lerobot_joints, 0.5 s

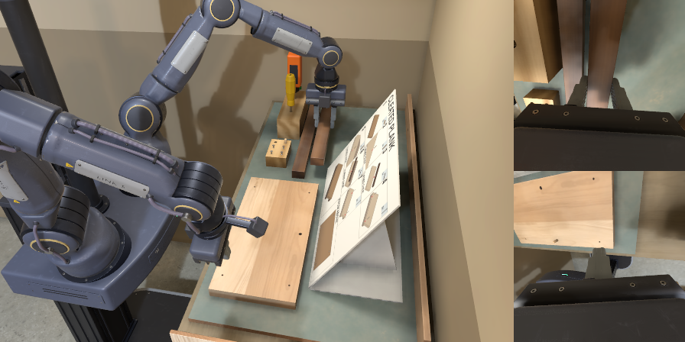R joints -13 11 -13 110 1 59 -1, 394 -185 166, 0 32 -95, 0 -95 -32, 0. L joints 18 37 -8 74 -15 63 73, 518 437 79, 0 0 -100, 100 1 0, 36. Torso joints 523. Base. Camera 617 -713 798, -21 76 -61, 97 23 -6
{"right_j1.pos": -12.9, "right_j2.pos": 11.0, "right_j3.pos": -13.5, "right_j4.pos": 109.8, "right_j5.pos": 1.0, "right_j6.pos": 59.4, "right_j7.pos": -0.7, "right_grip.pos": 0, "left_j1.pos": 17.8, "left_j2.pos": 36.6, "left_j3.pos": -8.0, "left_j4.pos": 73.6, "left_j5.pos": -15.2, "left_j6.pos": 62.5, "left_j7.pos": 72.6, "left_grip.pos": 32, "t1.pos": 522.9, "forward.pos": 0.0, "left.pos": 0.0, "turn_left.pos": 0.0}

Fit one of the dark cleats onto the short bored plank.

{"right_j1.pos": -12.9, "right_j2.pos": 10.9, "right_j3.pos": -13.4, "right_j4.pos": 110.0, "right_j5.pos": 1.0, "right_j6.pos": 59.4, "right_j7.pos": -0.6, "right_grip.pos": 1, "left_j1.pos": 6.4, "left_j2.pos": 29.4, "left_j3.pos": -6.7, "left_j4.pos": 88.2, "left_j5.pos": -18.9, "left_j6.pos": 59.7, "left_j7.pos": 87.4, "left_grip.pos": 1, "t1.pos": 522.4, "forward.pos": 0.0, "left.pos": -0.1, "turn_left.pos": 0.0}
